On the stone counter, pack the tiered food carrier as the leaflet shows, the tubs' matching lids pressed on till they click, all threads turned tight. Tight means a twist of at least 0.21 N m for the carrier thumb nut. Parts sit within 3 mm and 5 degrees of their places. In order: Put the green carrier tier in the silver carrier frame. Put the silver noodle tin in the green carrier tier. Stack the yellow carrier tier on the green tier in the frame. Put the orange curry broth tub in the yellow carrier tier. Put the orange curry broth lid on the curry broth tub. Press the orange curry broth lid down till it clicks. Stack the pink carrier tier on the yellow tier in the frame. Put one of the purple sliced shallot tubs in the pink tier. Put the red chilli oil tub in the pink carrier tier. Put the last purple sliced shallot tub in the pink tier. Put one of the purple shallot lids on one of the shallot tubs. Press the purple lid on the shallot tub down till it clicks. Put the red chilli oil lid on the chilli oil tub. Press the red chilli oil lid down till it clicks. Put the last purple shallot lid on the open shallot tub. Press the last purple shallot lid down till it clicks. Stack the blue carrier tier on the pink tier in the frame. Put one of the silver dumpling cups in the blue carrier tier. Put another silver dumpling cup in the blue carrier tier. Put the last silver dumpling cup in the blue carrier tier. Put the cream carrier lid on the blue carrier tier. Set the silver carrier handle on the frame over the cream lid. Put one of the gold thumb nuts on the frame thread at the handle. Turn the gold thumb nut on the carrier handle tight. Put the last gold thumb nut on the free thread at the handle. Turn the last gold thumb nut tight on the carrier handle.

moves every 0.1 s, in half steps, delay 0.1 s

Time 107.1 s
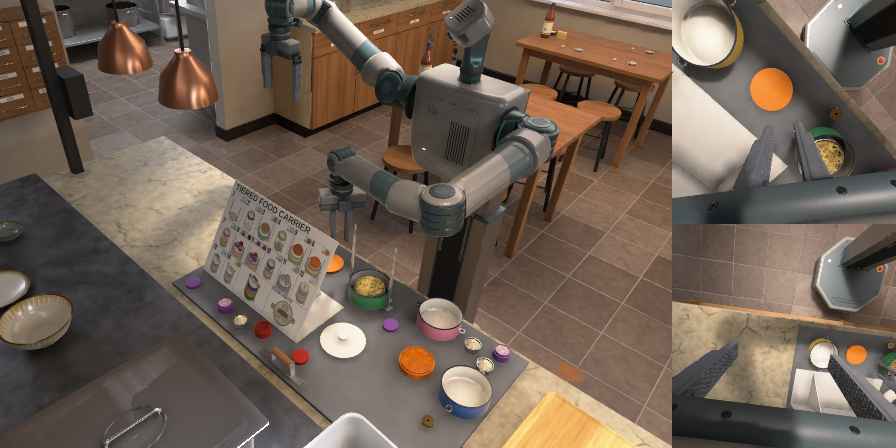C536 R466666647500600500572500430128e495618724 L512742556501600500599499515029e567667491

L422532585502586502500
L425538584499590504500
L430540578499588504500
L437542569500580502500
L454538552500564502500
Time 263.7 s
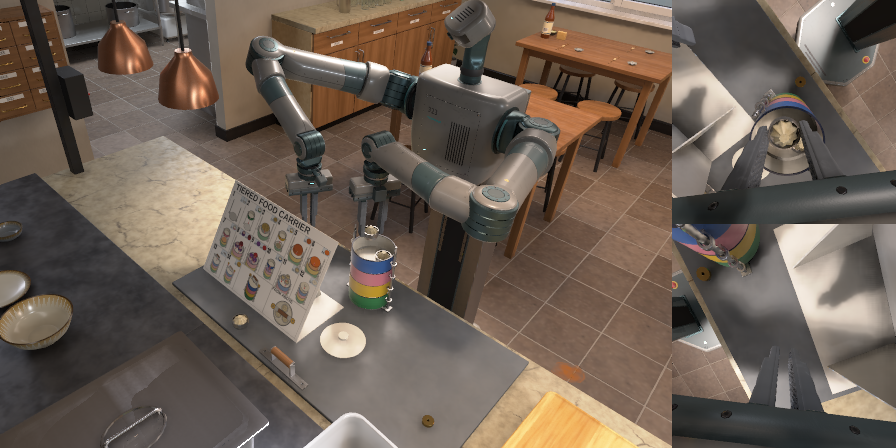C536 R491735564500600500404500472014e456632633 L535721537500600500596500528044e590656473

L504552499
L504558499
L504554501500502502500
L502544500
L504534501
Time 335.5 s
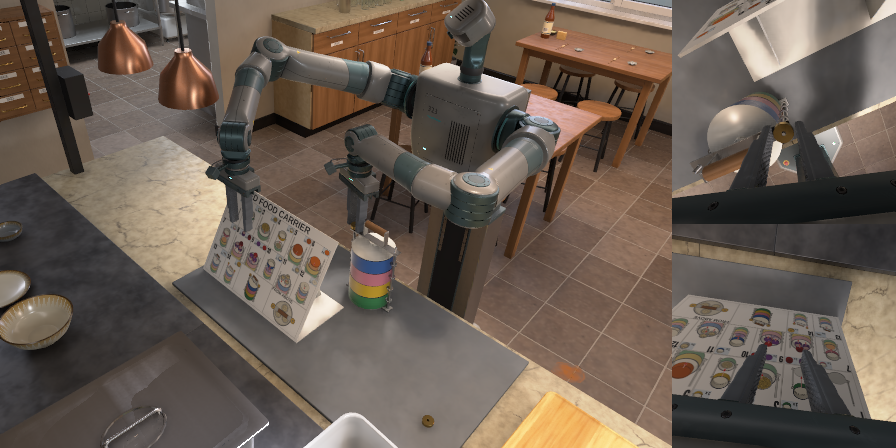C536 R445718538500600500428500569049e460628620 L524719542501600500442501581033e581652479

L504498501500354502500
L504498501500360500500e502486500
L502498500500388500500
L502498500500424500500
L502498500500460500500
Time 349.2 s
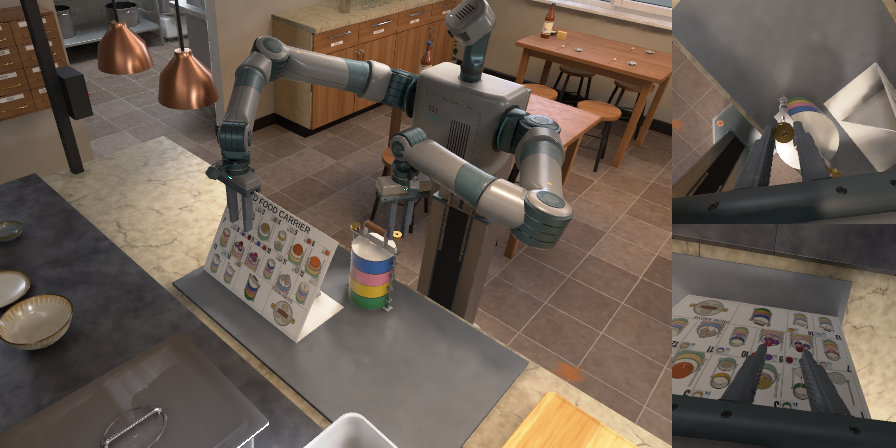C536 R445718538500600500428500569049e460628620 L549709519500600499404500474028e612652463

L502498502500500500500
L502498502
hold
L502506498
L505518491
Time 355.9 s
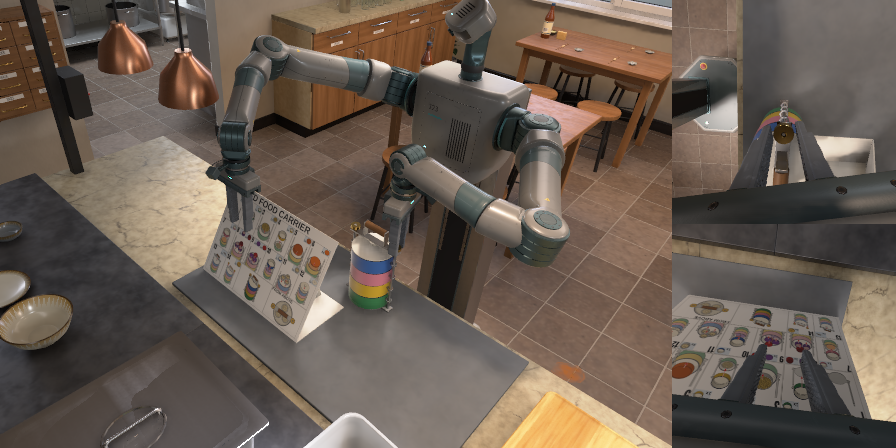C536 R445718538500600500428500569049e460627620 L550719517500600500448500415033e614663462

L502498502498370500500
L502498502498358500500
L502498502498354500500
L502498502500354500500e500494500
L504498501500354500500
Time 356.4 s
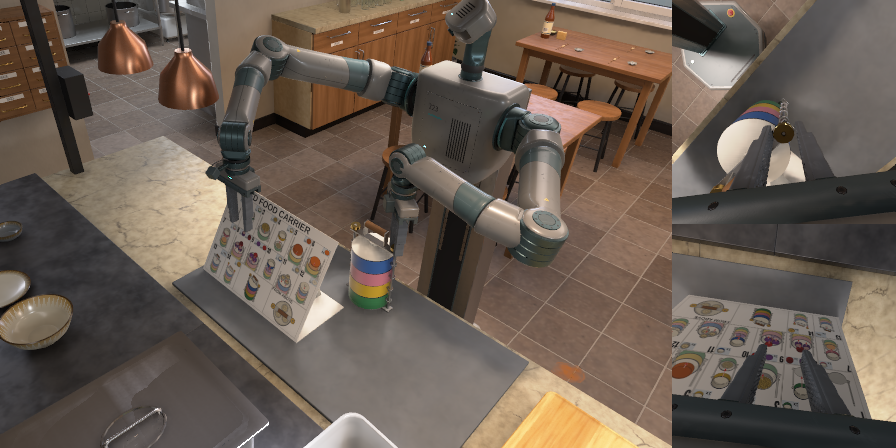C536 R445718538500600500428500569049e460627620 L550719517501600500525500403033e614663463

L504498501500354500500
L502498500500354502500
L502498502498354502500
L502498502498354500500
L502498502500354500500
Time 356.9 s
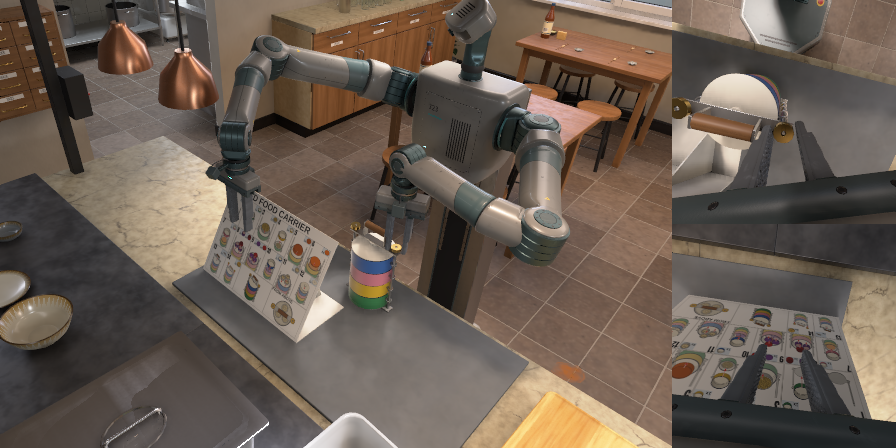C536 R445718538500600500428500569049e460627620 L550719517500600500596500473033e614662462

L502498500500354500500
L502498500500354502500e504494499
L502498500500354500500
L502498502500354500500
L504500503500354500500
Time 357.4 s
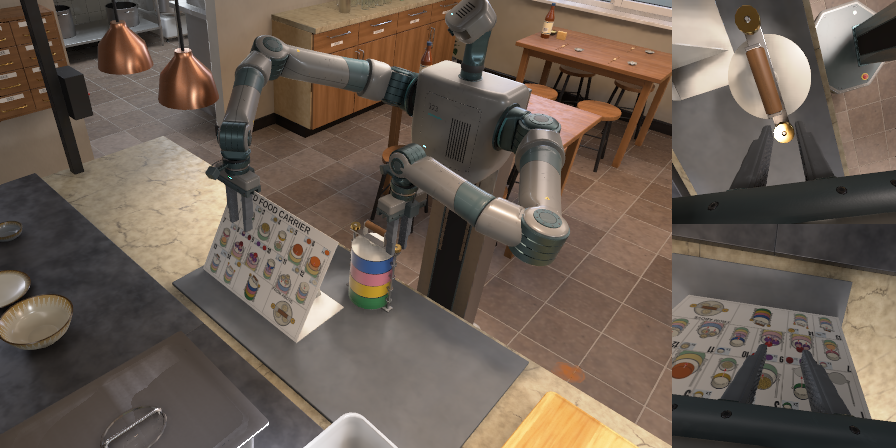C536 R445717538500600500428500569049e460627620 L550718517500600500573500569033e614662462

L502500502498354500500
L502498500498354500500
L502498500498354500500
L502498500498354500500e502498498
L504498503498354500500
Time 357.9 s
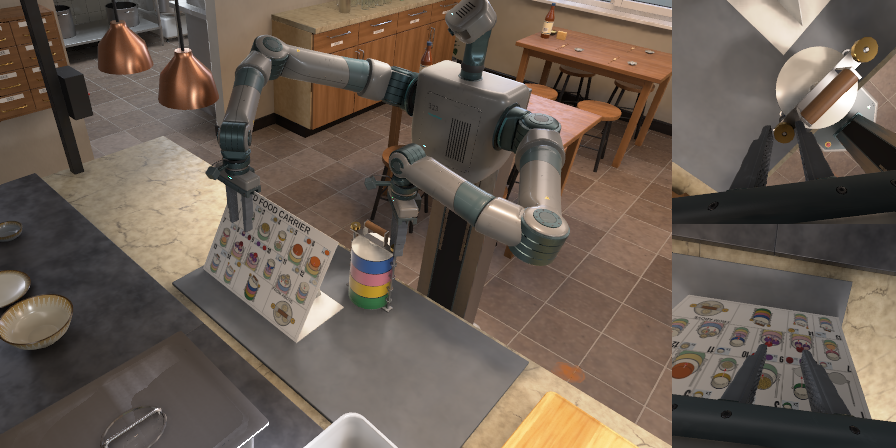C536 R445718538500600500428500569049e460627620 L550719517501600500478500597033e614662462

L502498502500354502500
L504500503500360502500e504498499
L502498500500386500500
L502498500500420500500
L502498500500456500500
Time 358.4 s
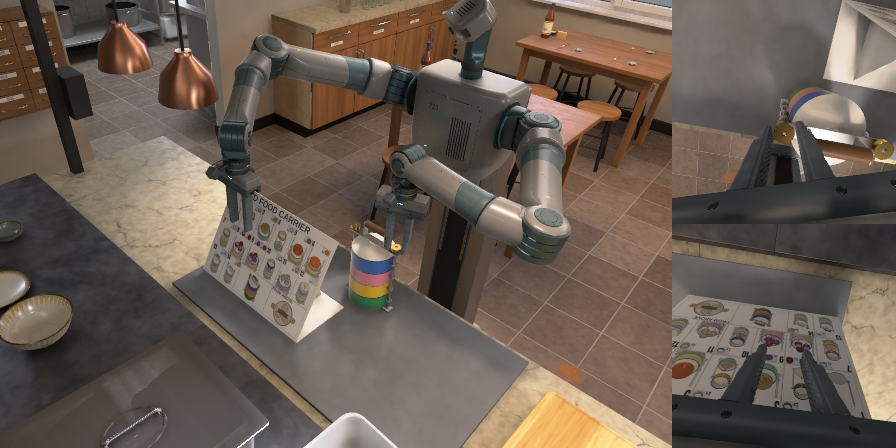C536 R445718538500600500428500569049e460626620 L550719517500600500406500534033e615661462

L502498502
hold
L502498502500498500488
hold
hold
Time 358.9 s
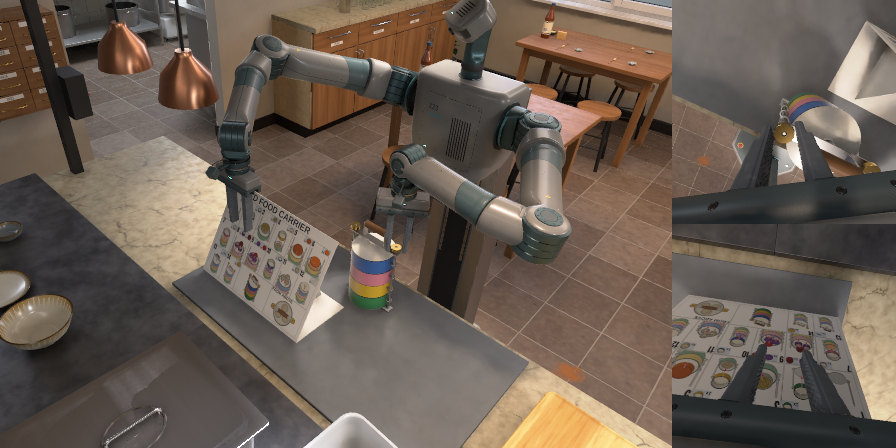C536 R445718538500600500428500569049e460626620 L550719517500600500401500515027e614661462

hold
L504498501500500500491
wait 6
L504498501500546500500
L504498501500592500500
L504498501500630500500
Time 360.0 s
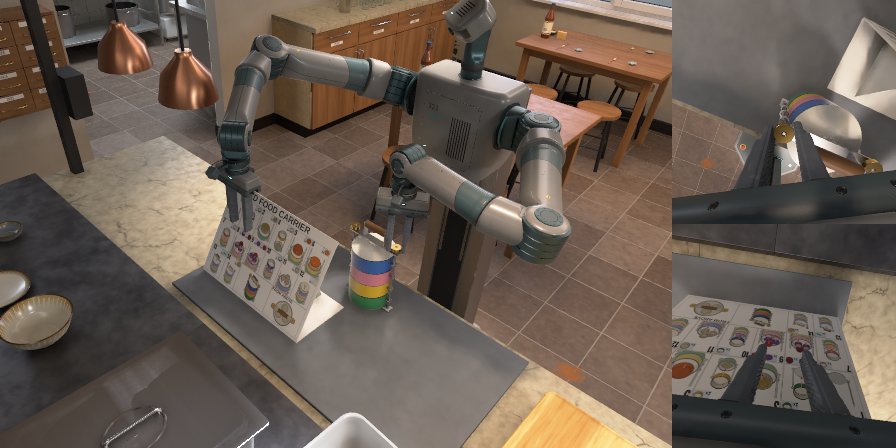C536 R445718538500600500428500569049e460626620 L550719517500600500403500526027e615661462

L504498501500642500500
L504498501500646500500
L504498501500648500500e502500498
L504498501500648500500
L506498501500648500500
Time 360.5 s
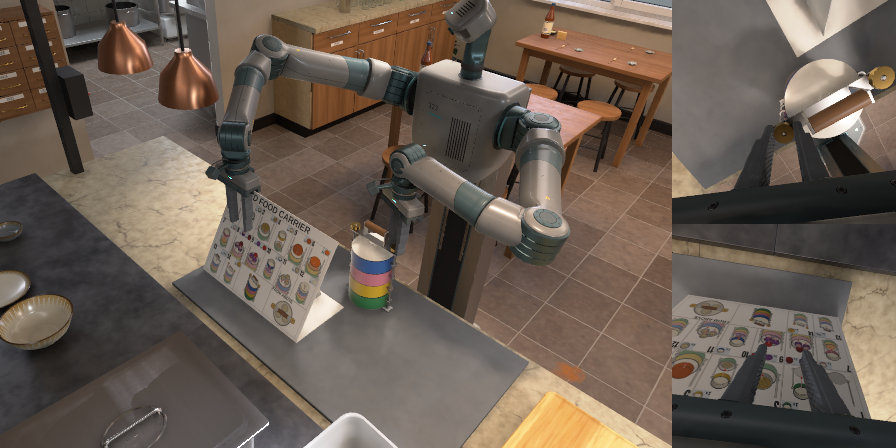C536 R445718538500600500428500569049e460626620 L550719517500600500470500595027e614662462

L506498501500648500500
L506498501500648500500
L504498501500646498500
L504498501500646498500
L504498501500646498500
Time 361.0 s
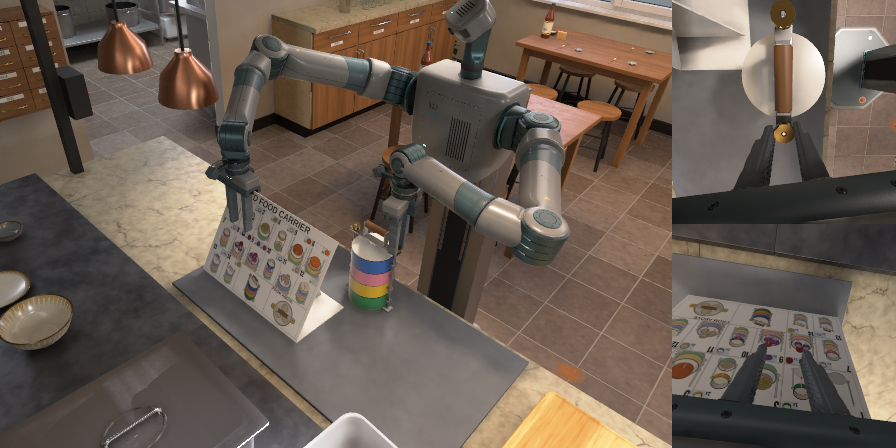C536 R445718538500600500428500569049e460626620 L550719517500600500567500575027e614662462

L504498501502648498500e505500497
L504498501500646498500
L504498501500646498500
L504498501500646500500
L504498501500646498500
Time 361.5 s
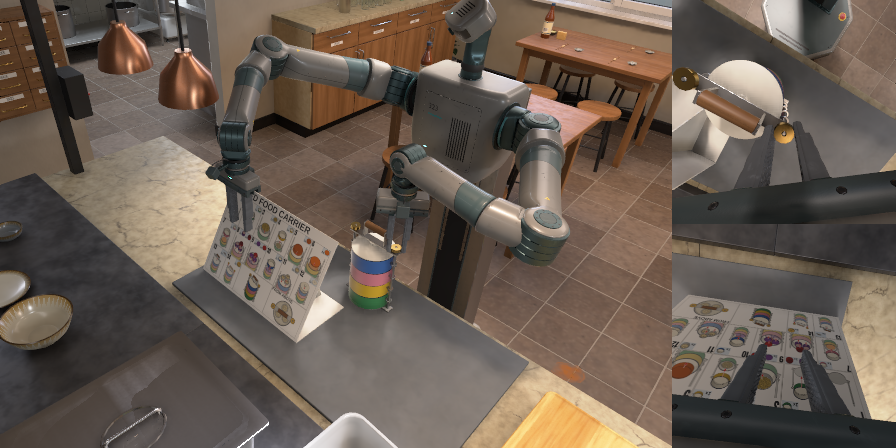C536 R445718538500600500428500569049e460627620 L550719517500600500598500480027e614662462

L504498501500646498500
L504498501500646498500
L504498501500646500500
L504498501500646500500e502498498
L504498501500646500500
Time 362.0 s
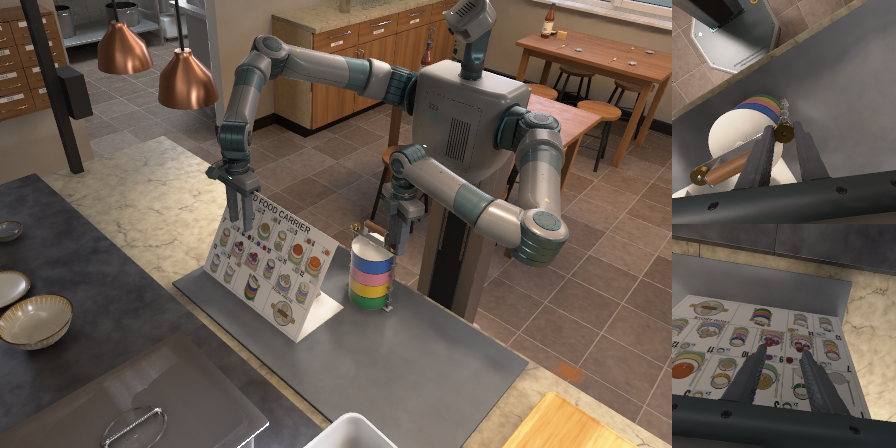C536 R445718538500600500428500569049e460627620 L550719517500600500533500406027e614663463

L504498501500642500500
L504498501500614500500
L504498501500574500510
L504498501500498500506
L504498501500430500500
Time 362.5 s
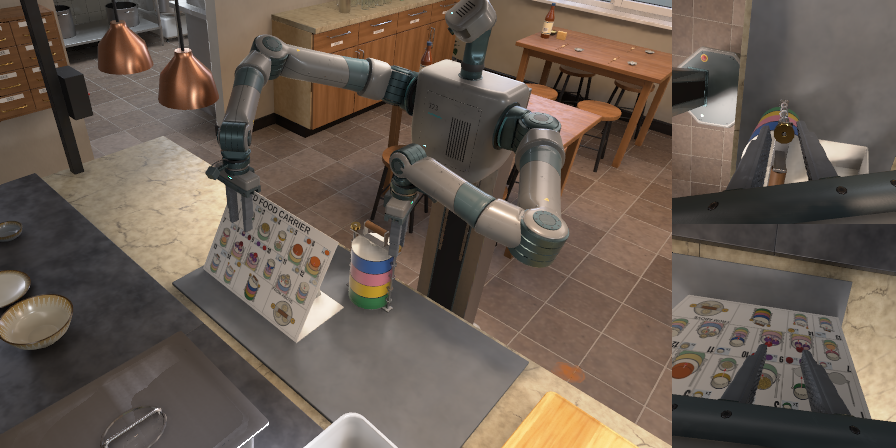C536 R445718538500600500428500569049e460626620 L550719517500600500455500411036e614663462

L502498500500382500500
L502498502500362500500e502496498
L502498502500356500500
L502498502500354500500
L502498502500354500500
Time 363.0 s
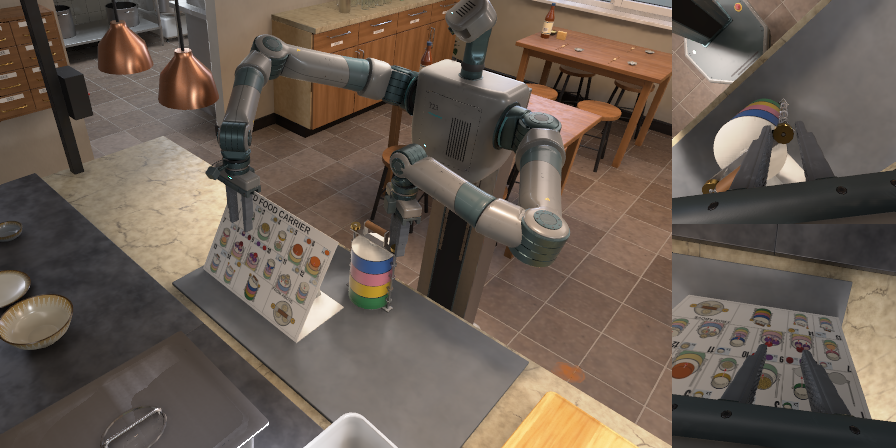C536 R445718538500600500428500569049e460626620 L551719517500600500535500406033e614663462

L502498502500354500500
L502498500500354500500e500498500
L502498500498354500500
L502498500498354500500
L502498502498354500500
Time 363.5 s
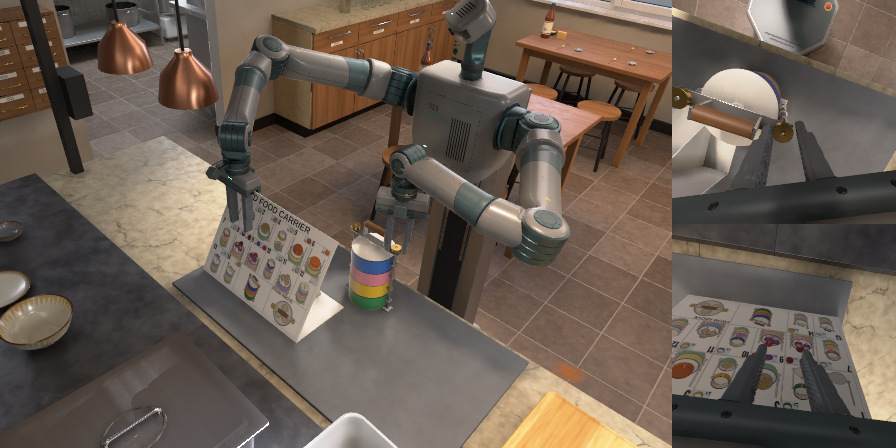C536 R445718538500600500428500569049e460627620 L550719517501600500598499482033e614662462

L502500502500354502500
L502500502500354502500e504500499
L504498501500354502500
L504498501500354500500
L504498501500354500500
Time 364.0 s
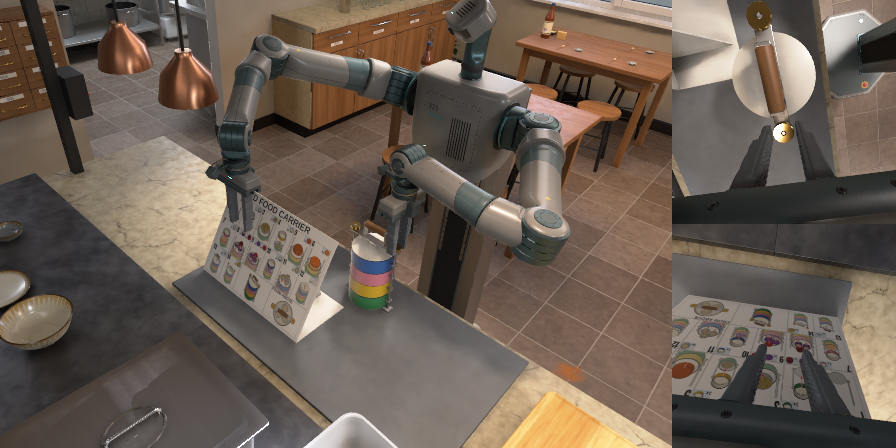C536 R445717538500600500428500569049e460626620 L550719517500600500565500576033e614662462

L502500502500354500500e500500500
L502498502500354500500
L502498502498354500500
L502498500498354500500
L502498500498354500500e498496500
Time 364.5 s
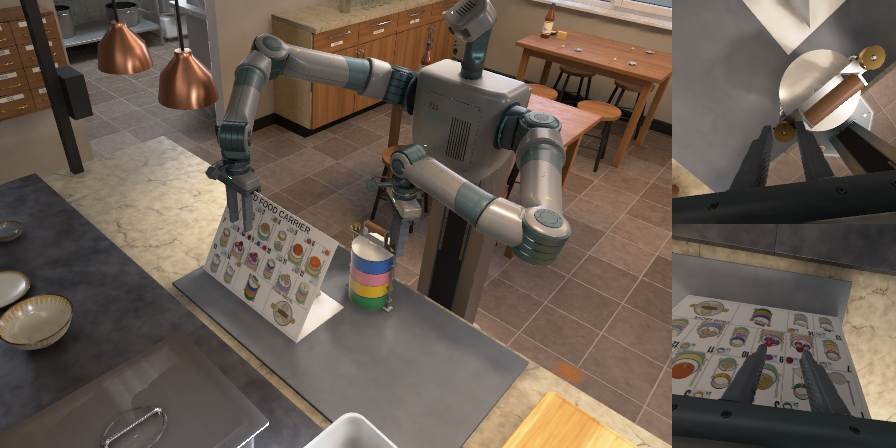C536 R445718538500600500428500569049e460626620 L551719517500600500468500595033e615662462

L502498502500354500500
L502498502500354500500
L502498500500354500500
L502498500498360500500
L504498501498388500500
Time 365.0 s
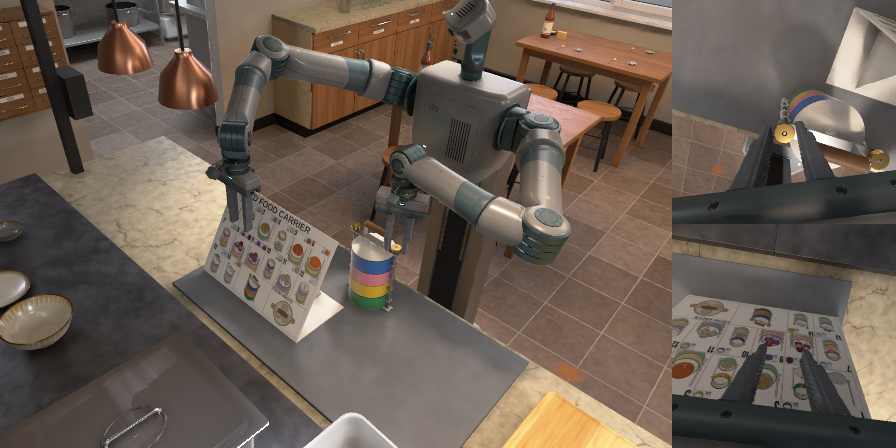C536 R445718538500600500428500569049e460627620 L550719517500600500402500521033e614661462

L502498502498424500500
L502498502500460500500
L502498502500482500500
hold
L502500500500498500488
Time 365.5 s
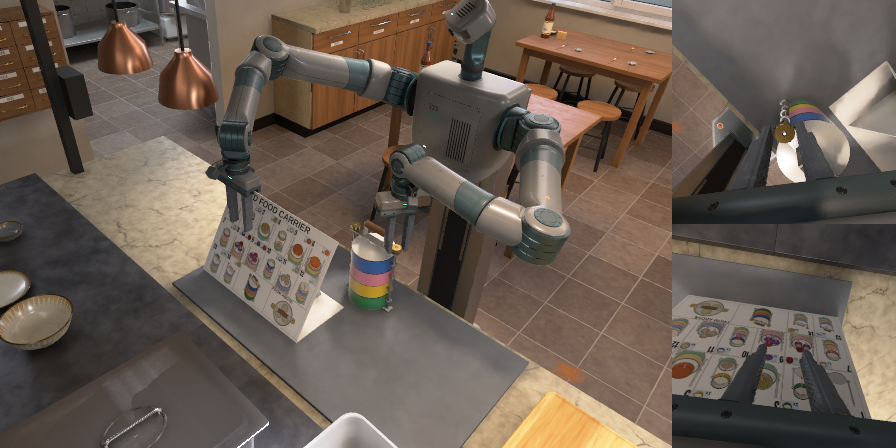C536 R445718538500600500428500569049e460627620 L550719517501600500403501476033e614661462

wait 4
L504500501500500500490
hold
hold
L504500503500546500500e502496498
L504500503500594500500
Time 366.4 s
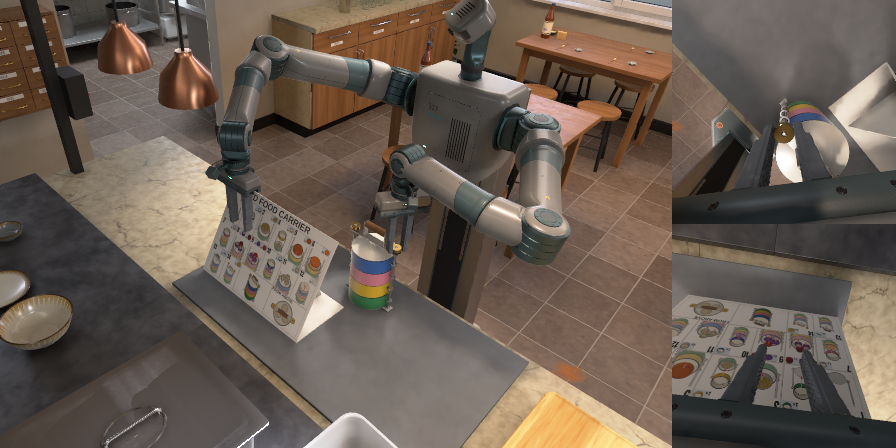C536 R445718538500600500428500569049e460627620 L550719517501600500403501476028e614661462

L504500503500630500500
L504500503500644500500
L504500501502646500500
L504500501502648500500
L504500501502648500500
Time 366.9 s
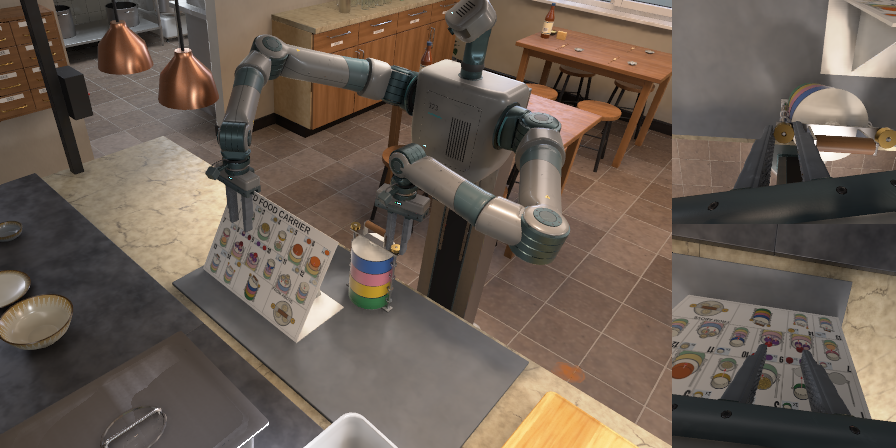C536 R445718538500600500428500569049e460626620 L550719517500600500421501561028e614661462

L504500501502648500500
L504500501502648500500
L504500501502648500500e504500499
L504500501502648498500
L504500501502646498500
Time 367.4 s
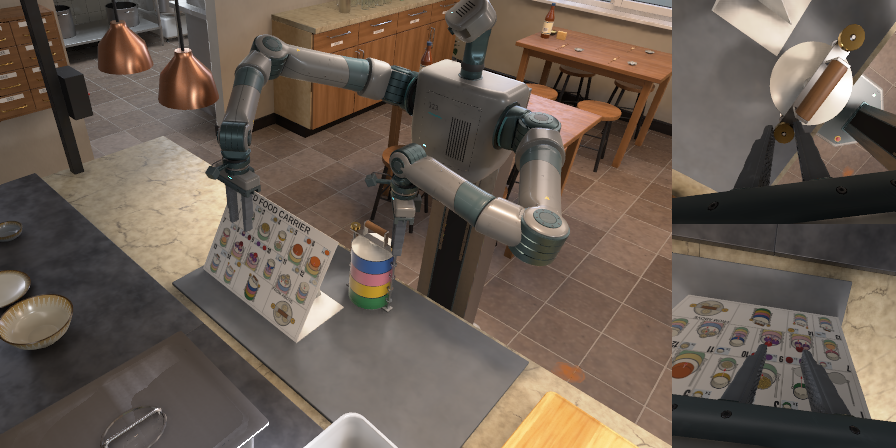C536 R445718538500600500428500569049e460626620 L550719517500600500513501599028e614662462

L506500501502646498500
L504500501500646498500
L504500501500646498500
L504500501500648498500
L504500501500646498500
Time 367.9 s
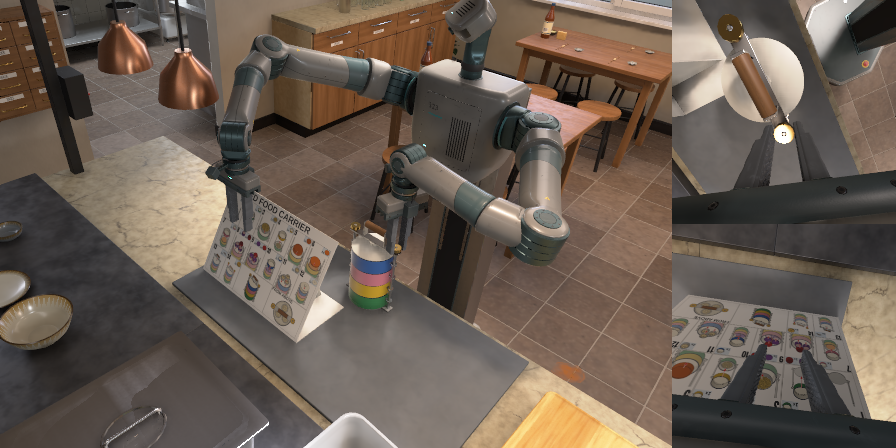C536 R445718538500600500428500569049e460626620 L550719517500600500592500539028e614662462

L504500501500646498500
L504500501500646498500
L504500501500646498500e498498500
L504500501500646498500
L504500501500646498500
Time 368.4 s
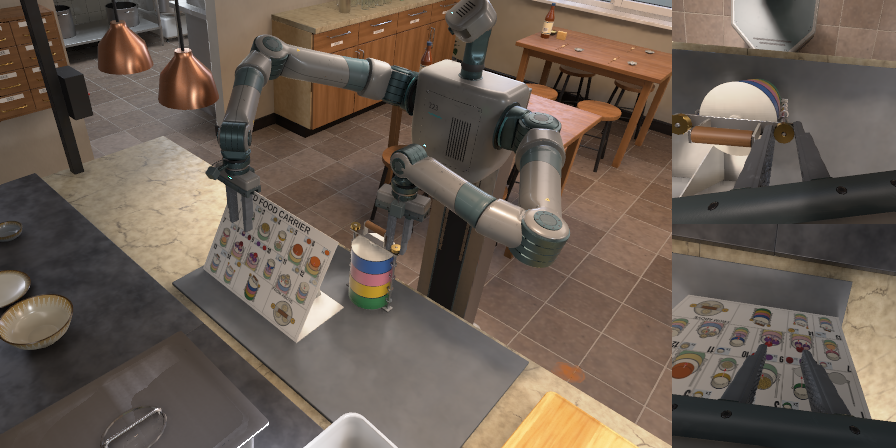C536 R445718538500600500428500569049e460627620 L550719517500600500581500441028e614663462

L504500501500646498500
L504500501500646500500
L504500501500646500500
L504500501500642500500e500500500
L504500501500612500500
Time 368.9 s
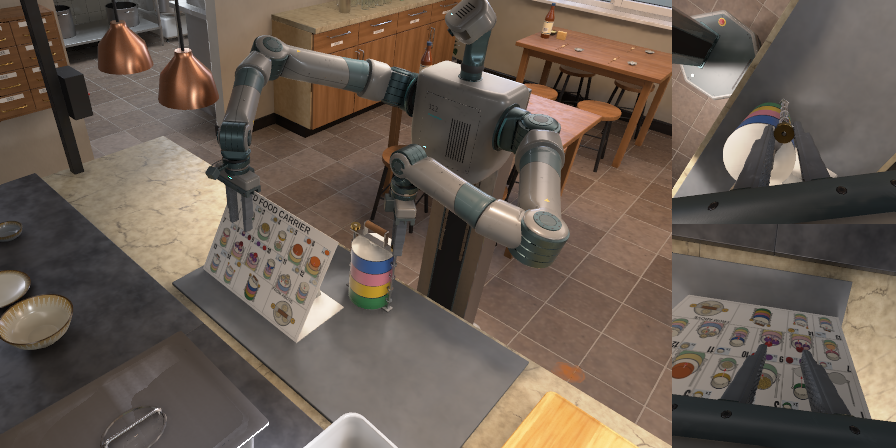C536 R445718538500600500428500569049e460627620 L550719517500600500490500400028e614663462

L504500501500570500510
L504500501500496500505
L502498500500428500500
L502498502500380500500
L502498502500360500500
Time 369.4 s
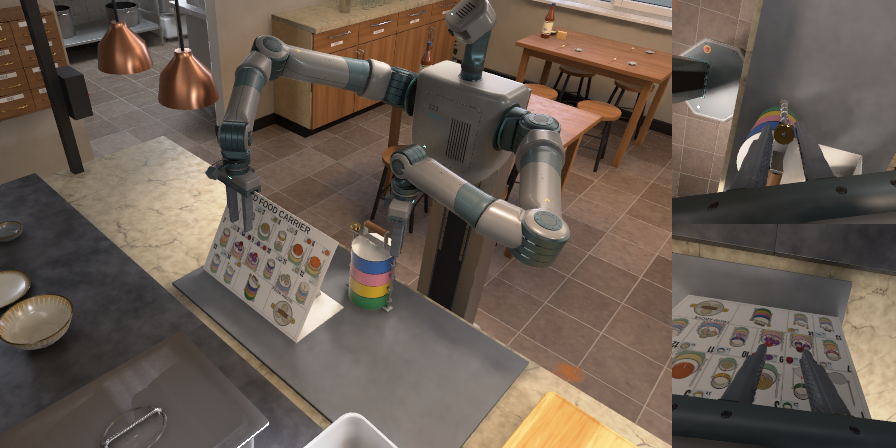C536 R445718538500600500428500569049e460627620 L551719517500600500475500403033e614663462

L502498502498356500500e498496500
L502498500498354500500
L502498500498354500500
L502498502500354500500
L502498502500354500500
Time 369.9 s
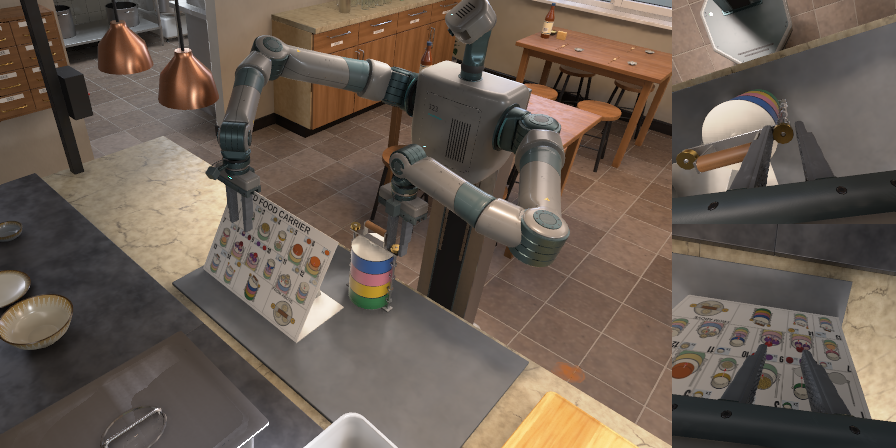C536 R445718538500600500428500569049e460627620 L551719517501600500570499428033e614663462

L502498502500354502500
L502498500500354502500e502496500
L502498500500354502500
L502498500500354500500
L502498502500354500500
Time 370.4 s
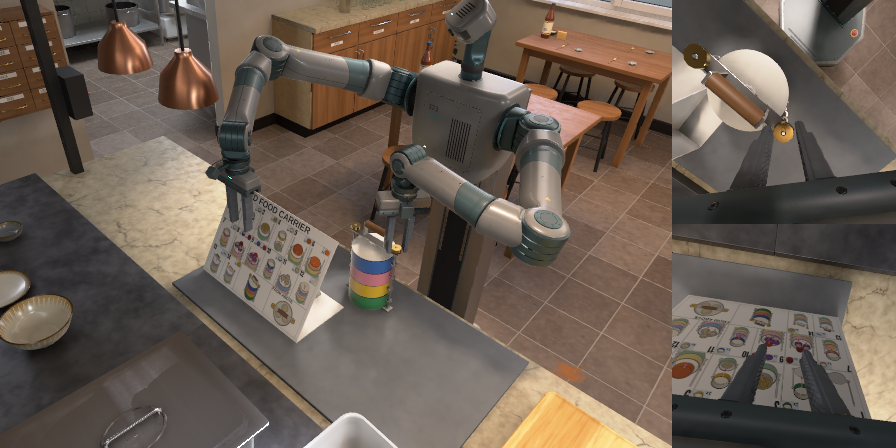C536 R445717538500600500428500569049e460627620 L550719517500600500597500524033e614662462

L502500502500354500500
L502498502498354500500
L504498501498354500500e502496498
L504498501500354500500
L502498500500354500500
